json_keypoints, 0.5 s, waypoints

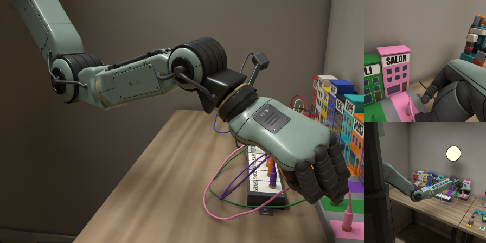R 409 -723 95, 49 -10 -87, -1 -99 11, 10, tips 19 35 149, 21 77 150, 8 52 89, -14 49 79. Base. Camera 12 -1022 330, 46 84 -28, 88 -48 -1
{"arm": {"points": [350.4, -711.0, 198.9, 409.4, -708.2, 93.4, 409.1, -738.1, 96.7], "thumb": [19.2, 35.3, 148.8], "index": [20.5, 77.0, 150.5], "middle": [7.9, 52.2, 88.6], "ring": [-13.5, 48.6, 79.3]}, "base": [0.0, 0.0, 0.000]}

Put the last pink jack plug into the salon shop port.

{"arm": {"points": [308.0, -618.5, 239.4, 356.5, -626.5, 129.0, 362.4, -653.3, 137.3], "thumb": [19.4, 36.1, 148.6], "index": [20.8, 76.3, 150.1], "middle": [8.0, 52.3, 89.3], "ring": [-13.5, 48.7, 79.6]}}
